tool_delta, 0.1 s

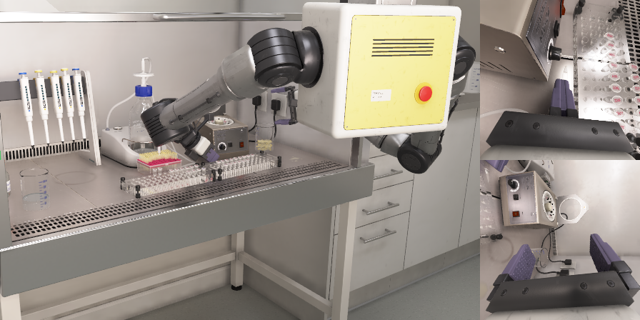R 137 355 1895, -88 18 43, -16 -98 8, 94. L -75 521 1826, 62 67 42, 56 -1 -83, 0. Base. Camera 550, 1 28 96, 100 -3 0

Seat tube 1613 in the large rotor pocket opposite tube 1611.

R500500500500500500500 L510502498502502499516 B500500500
